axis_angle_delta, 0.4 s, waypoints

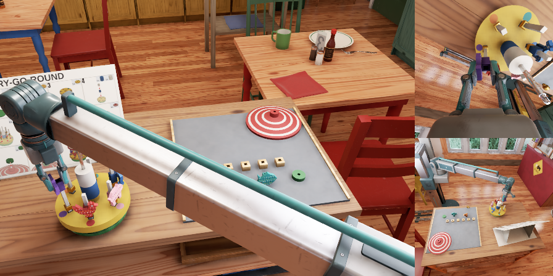R 785 -597 1023, 0 0 -100, -87 -50 0, 24. Base. Camera 526 73 1649, -13 -77 -63, -98 18 -1

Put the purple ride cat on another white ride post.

position: 0.0 0.0 -3.3; gripper: 1.4
base: 0.0 0.0 0.0
